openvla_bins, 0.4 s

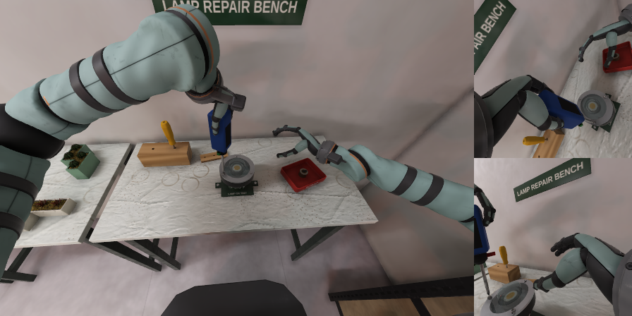R 126 -44 495, -90 21 39, -7 -93 36, 63, tips 13 2 105, 18 77 105, 3 77 105. L -31 -79 390, -5 66 75, -33 70 -63, 35, tips 3 -13 104, 16 -60 105, 4 -62 106. Base. Head -4 40. Camera 536, 1 -67 -74

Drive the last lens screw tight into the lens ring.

128 128 128 128 128 128 199 128 128 128 128 128 128 128 128 128 129 130 130 128 128 128 66 128 128 128 128 128 128 128 128 128 128 128 128 128 128
